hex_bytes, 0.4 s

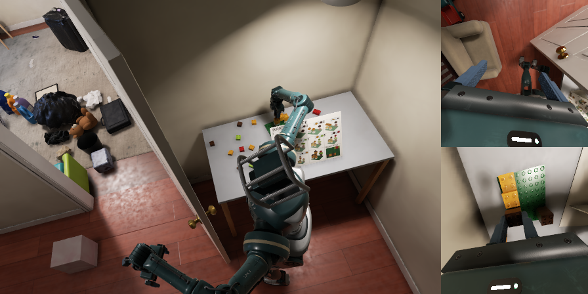R 158 1511 1241, 0 100 0, 34 0 -94, 30. L -396 1134 225, 0 100 0, 20 0 98, 110. Base. Camera 1625, -12 82 55, 99 14 0

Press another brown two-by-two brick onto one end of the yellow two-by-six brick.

7E980987A7E57FB800FFF800800800800800800000800800800
